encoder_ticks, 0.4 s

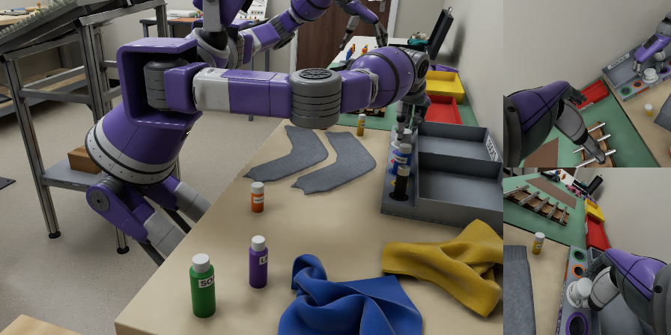R joints 125 14 -86 73 95 -57 -6, 601 96 63, -1 2 -100, 43 90 1, 33, tips 15 21 125, 24 69 126, 6 69 125, -10 43 56. L joints 118 77 -44 114 84 -97 33, 466 348 226, 0 0 -100, -100 0 0, 96, tips 15 12 123, 21 -106 124, 4 -106 125, -12 -107 122. Torso joints 302. Base. Camera 473 -967 455, -23 86 -45, 97 26 0
3475,2206,1066,2875,3125,1405,1975,33,15,21,125,24,69,126,6,69,125,-10,43,56,3396,2928,1553,3344,3002,941,2419,96,15,12,123,21,-106,124,4,-106,125,-12,-107,122,302,0,0,2048

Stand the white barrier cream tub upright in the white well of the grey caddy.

3467,2207,1064,2877,3118,1411,1975,18,16,35,121,23,62,123,6,62,123,-10,43,56,3396,2928,1552,3344,3002,941,2419,96,15,12,123,21,-106,124,4,-106,125,-12,-107,122,302,0,0,2048
